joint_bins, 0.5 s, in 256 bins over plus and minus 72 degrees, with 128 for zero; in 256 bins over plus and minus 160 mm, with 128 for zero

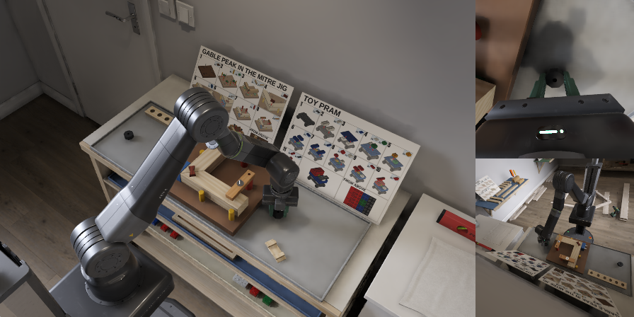R joints 19 55 80 0 45 -51, 554 -243 27, 0 0 -100, 53 -85 0, 34. Torso joints 470. Base. Camera -173 -611 1226, 53 39 -75, 59 -80 0

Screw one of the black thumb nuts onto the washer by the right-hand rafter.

123 112 131 128 141 111 0 128 128 128 128
